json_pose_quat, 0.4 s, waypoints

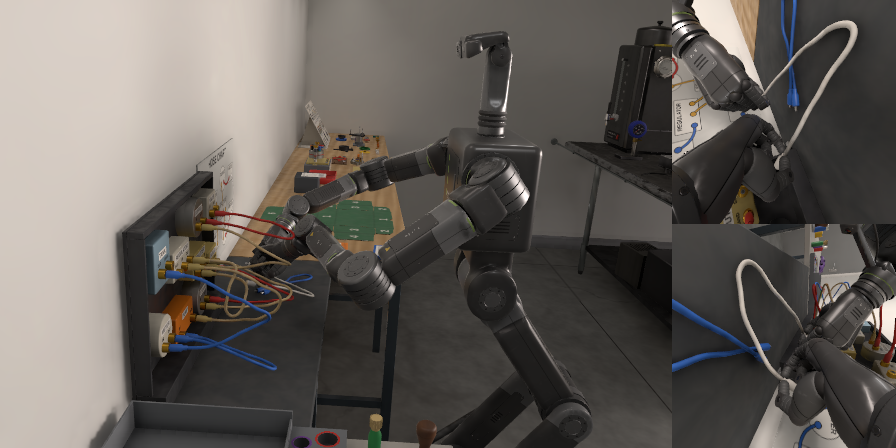R 578 -134 875, 70 18 -69, -26 97 -1, 0, tips 16 37 106, 19 54 109, 7 45 63, -10 43 56, -22 42 51. L 556 -10 883, 61 39 -68, -39 91 17, 0, tips 18 -37 106, 18 -57 108, 7 -45 63, -10 -41 57, -22 -41 52. Base. Camera 309 1445 1513, 3 -96 -29, -100 -4 4
{"right": {"position": [0.578, -0.134, 0.875], "rotation": [0.389, -0.122, 0.912, 0.049], "gripper": 0.000, "thumb": [0.016, 0.037, 0.106], "index": [0.019, 0.054, 0.109], "middle": [0.007, 0.045, 0.063], "ring": [-0.010, 0.043, 0.056], "little": [-0.022, 0.042, 0.051]}, "left": {"position": [0.556, -0.010, 0.883], "rotation": [0.365, -0.151, 0.905, 0.157], "gripper": 0.000, "thumb": [0.018, -0.037, 0.106], "index": [0.018, -0.057, 0.108], "middle": [0.007, -0.045, 0.063], "ring": [-0.010, -0.041, 0.057], "little": [-0.022, -0.041, 0.052]}, "base": [0.000, 0.000, 0.000]}

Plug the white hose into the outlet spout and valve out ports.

{"right": {"position": [0.575, -0.140, 0.918], "rotation": [0.387, -0.149, 0.908, 0.063], "thumb": [0.018, 0.045, 0.102], "index": [0.021, 0.046, 0.104], "middle": [0.007, 0.044, 0.063], "ring": [-0.010, 0.042, 0.056], "little": [-0.021, 0.041, 0.052]}, "left": {"position": [0.557, -0.011, 0.923], "rotation": [0.365, -0.019, 0.909, 0.202], "thumb": [0.019, -0.044, 0.102], "index": [0.020, -0.048, 0.104], "ring": [-0.010, -0.042, 0.056], "little": [-0.021, -0.041, 0.051]}}
